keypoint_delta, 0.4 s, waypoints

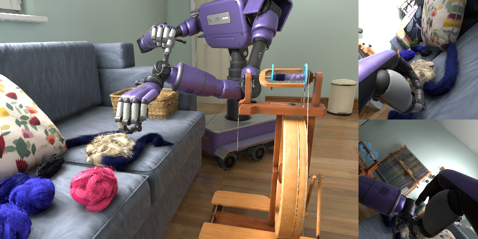R -72 78 1427, -13 74 -66, 19 -64 -75, 27, tips 26 45 217, 27 119 219, 10 76 129, -17 71 116, -37 68 104. L -229 376 1046, -15 94 -30, 45 33 83, 0, tips 30 -69 196, 34 -92 198, 10 -76 122, -17 -71 109, -37 -70 98. Camera 885, -1 29 96, 100 4 0

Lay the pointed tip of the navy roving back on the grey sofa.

R500500500501498497499503504t500499500i501500500m500501500r500500500l501500500 L500501463500500504496497497t500498499i500502499m501499497r499499497l501500498
